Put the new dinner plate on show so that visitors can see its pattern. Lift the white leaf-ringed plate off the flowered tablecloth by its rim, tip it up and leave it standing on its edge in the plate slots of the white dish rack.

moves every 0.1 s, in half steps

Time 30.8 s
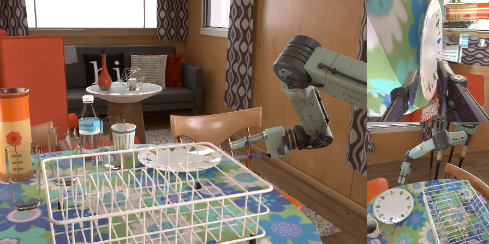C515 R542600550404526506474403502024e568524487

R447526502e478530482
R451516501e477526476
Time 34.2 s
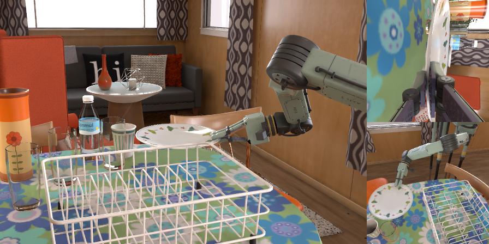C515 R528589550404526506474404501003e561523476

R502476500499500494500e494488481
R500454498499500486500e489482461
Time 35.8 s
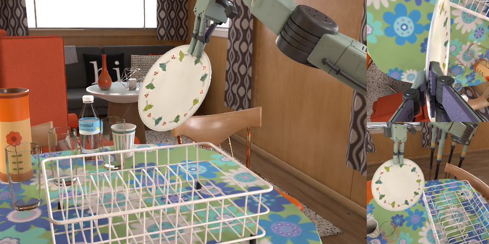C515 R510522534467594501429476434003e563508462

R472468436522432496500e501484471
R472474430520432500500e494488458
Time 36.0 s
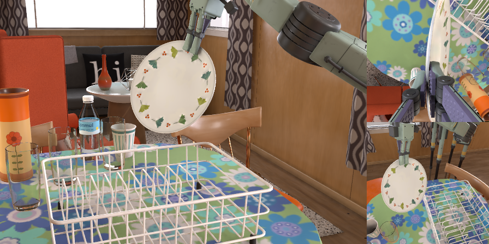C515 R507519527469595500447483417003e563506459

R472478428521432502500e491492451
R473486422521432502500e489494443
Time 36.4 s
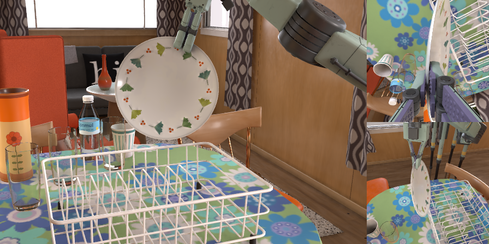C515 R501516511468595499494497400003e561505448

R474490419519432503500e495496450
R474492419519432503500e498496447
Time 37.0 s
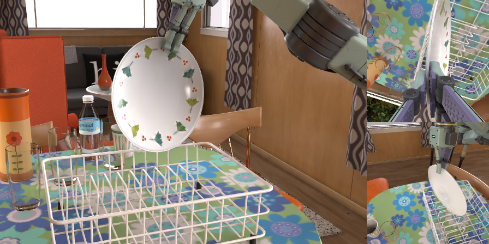C515 R493514486467594496563518424003e561506431

R484492428519430504500e505494462
R489494431520430506500e507494462
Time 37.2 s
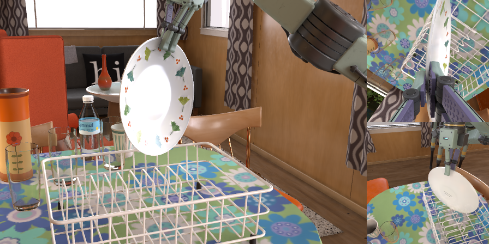C515 R491514478467594494579524444003e561506426

R492492436518430509500e511488461
R495494442518428509500e513488463
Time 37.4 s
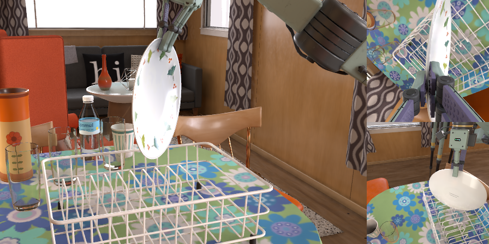C515 R490513472466594492590530468003e562505422

R499498451518430507500e511490471
R501502461518434507500e506498478
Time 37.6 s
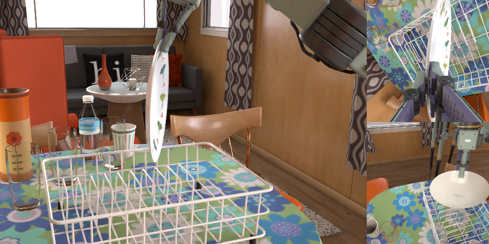C515 R490514467466594490594533494003e563504418

R503502471515440505500e505500485
R504500481513450506500e502500489
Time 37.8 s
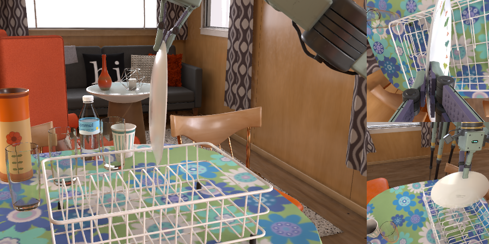C515 R491514464467594488592535516003e564505416

R506498489511460504500e502500491
R505498493507474503500e501500496
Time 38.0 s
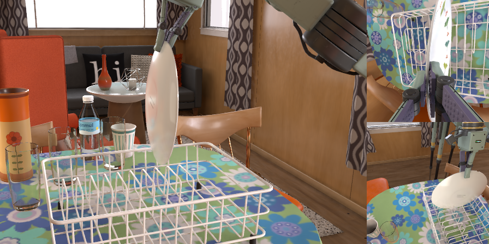C515 R491514463467594488589535529003e564505415

R503498495504484501500
hold
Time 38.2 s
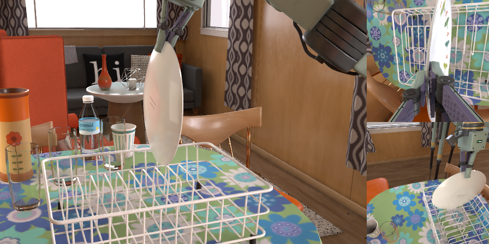C515 R491514463467594487587535533003e564505415

hold
R500498500500500500500
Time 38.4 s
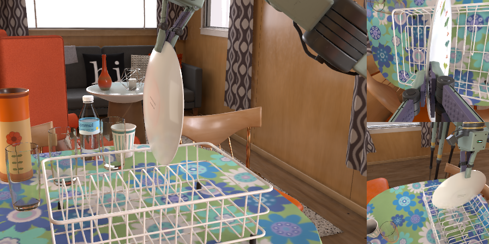C515 R491514463467594487587535533003e564505415

hold
R502498500
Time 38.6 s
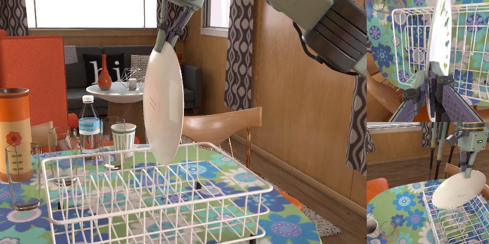C515 R491514463468594487587535534003e564505415

R504500501500500502500
R509506502501500504500
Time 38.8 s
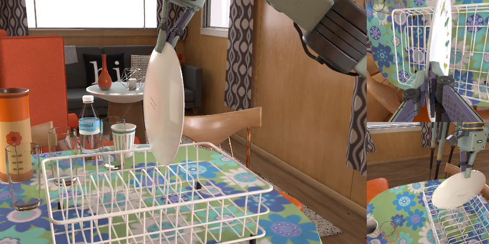C515 R492514463467593488587536534003e564505415

R507520503501500504500
R506532501
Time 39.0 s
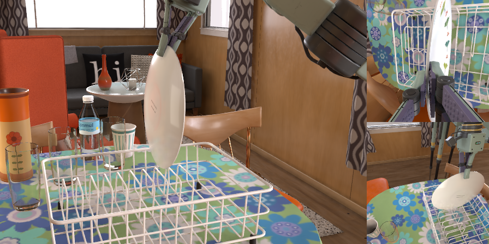C515 R492517463465593488587537534003e564506412

R502538502e498518480
R502540500e498518480
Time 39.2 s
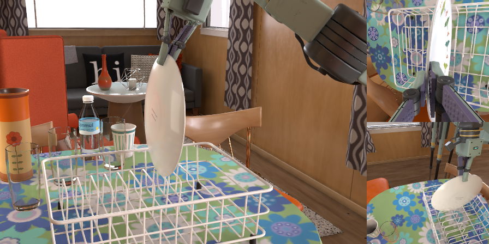C515 R492522463465593488587537534003e564508410

R500540500e497520482
R498542498e497522482
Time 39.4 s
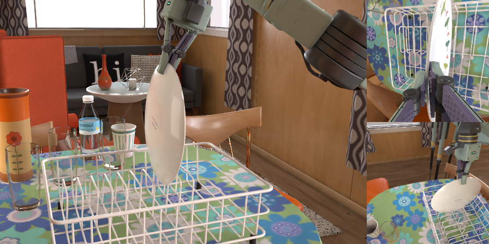C515 R492526463465593488587537534003e563511408

R498540498e495522485
R500540500e495520487
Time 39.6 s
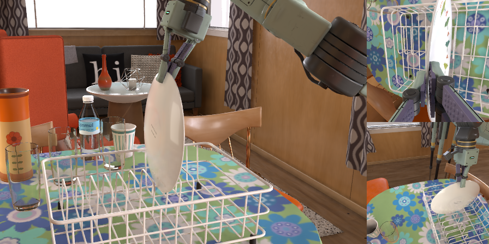C515 R492531463466593488587536534003e563513406

R498540498502500498500
R495538497503500495500
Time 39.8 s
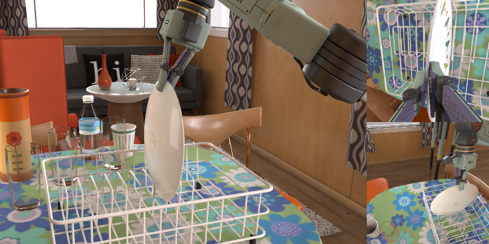C515 R492535463467594489587535534003e562515405

R495534497503500495500
R496528499501500496500
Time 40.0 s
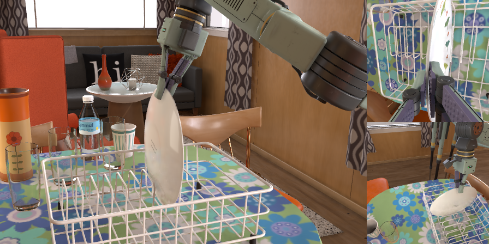C515 R491539463468594490588533535003e561518404

R496522499
R496516499501500496500
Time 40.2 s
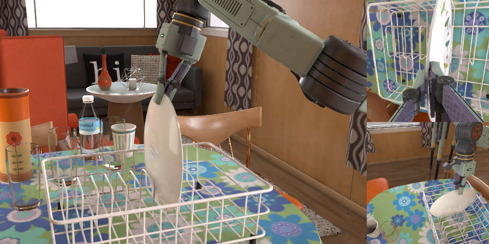C515 R491541462469595489588532534003e561519404

R498512498
R498506500
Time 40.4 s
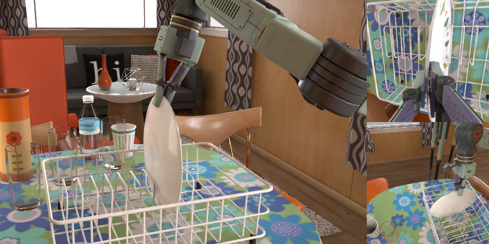C515 R490542462470595490588531535003e560520404

hold
hold
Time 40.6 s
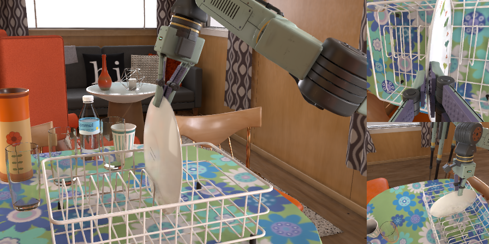C515 R490542462470595490588531535003e560520404

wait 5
R500498500500500500500
hold
hold
hold
R500500500500500500526
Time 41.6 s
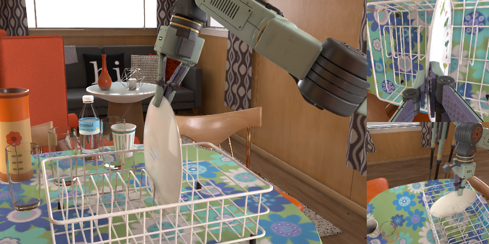C515 R490542462470595490588531535003e560520404

hold
hold
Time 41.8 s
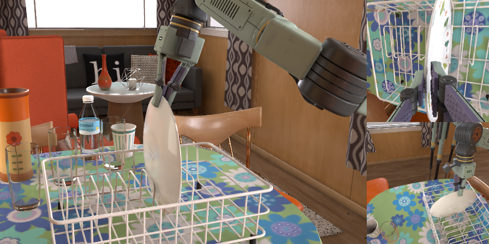C515 R490542462470595490588531535011e560520404

hold
hold
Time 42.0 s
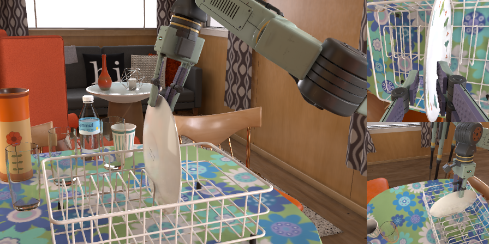C515 R490542462470595490588531535028e560520404

hold
R500500500500500500528
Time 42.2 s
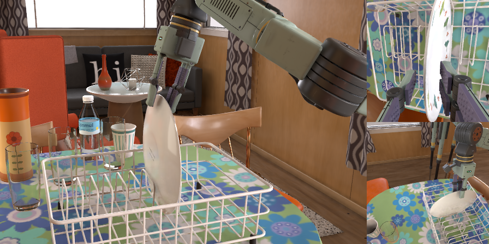C515 R490542462470595490588531535032e560520404

R502496500
R504488499
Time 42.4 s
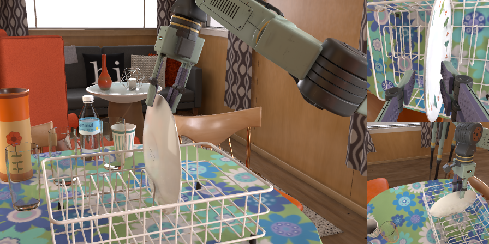C515 R490542462470595490588531535037e560520404

R508470500
R511454504
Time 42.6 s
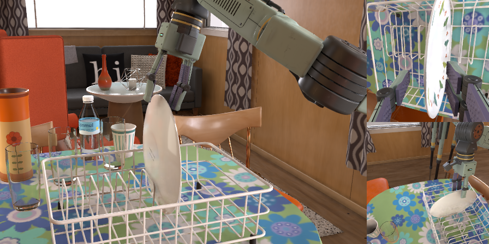C515 R491539462470595490588531535053e561519405

R513440506
R515432505
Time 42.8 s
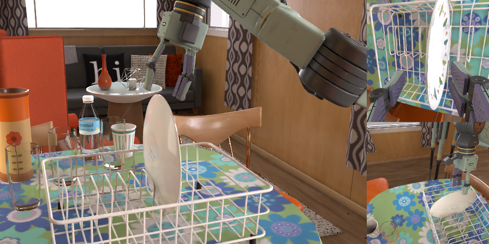C515 R492533463470595490588531535060e561516407

R515430505e510458522
R513434506e512458522
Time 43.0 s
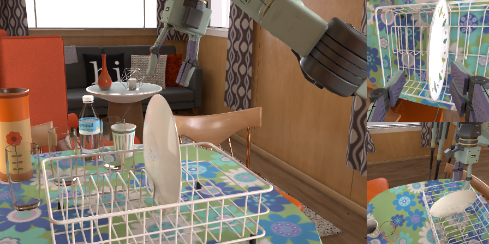C515 R494526463471595490589531534060e562512409

R511450504
R507470503
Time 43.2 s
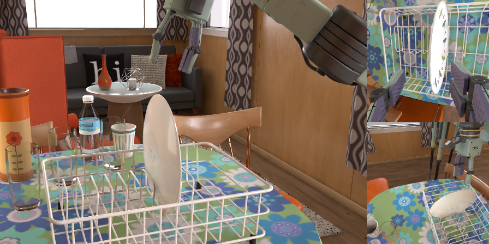C515 R495520464470595490588531535060e563508411

R502488502
hold
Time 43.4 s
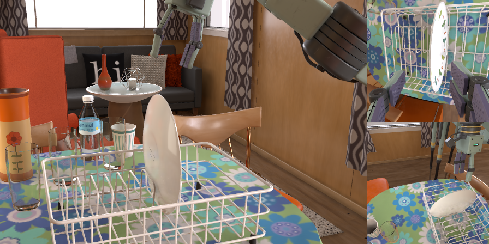C515 R496519464471595490589531534060e563508412

R500500500
hold
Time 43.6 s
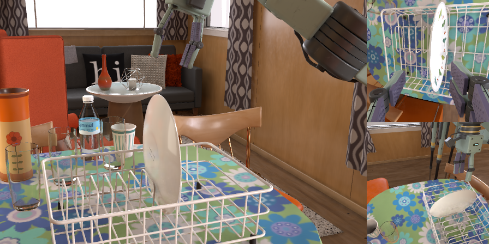C515 R496519464471595490589531535060e563508412

hold
hold
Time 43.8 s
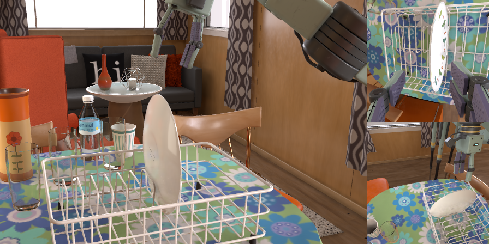C515 R496519464471595490589531535060e563508412

hold
hold
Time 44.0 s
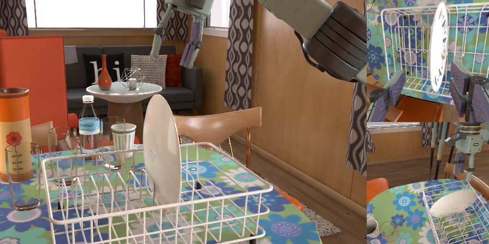C515 R496519464470595490588531535060e563508412

hold
hold
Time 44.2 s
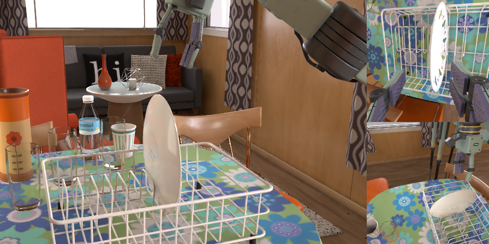C515 R496519464470595490588531535060e563508412

done
